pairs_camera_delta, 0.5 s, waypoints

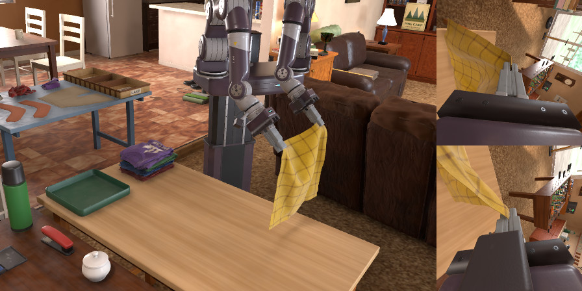R 197 4 1321, 56 82 -13, 55 -49 -67, 5. L 367 -80 1516, 55 82 -14, 56 -49 -67, 2. Base. Camera 1711, 5 -91 -40

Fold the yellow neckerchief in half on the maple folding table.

R: position x=-11 y=+2 z=-6 rotation rx=+0.2 ry=-0.9 rz=-0.5 grip=-5 | L: position x=-6 y=-2 z=+6 rotation rx=-0.1 ry=-0.9 rz=+0.0 grip=-2 | base forward=+0 left=+0 turn_left=+0.0
